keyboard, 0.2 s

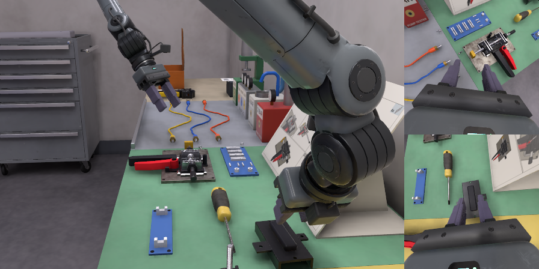R 142 303 538, -12 75 65, 98 0 18, 30. L -97 253 1074, 52 77 -37, -58 0 -82, 52. Base. Camera 388, 0 31 95, 100 0 0

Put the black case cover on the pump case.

R> a1 f5 w4
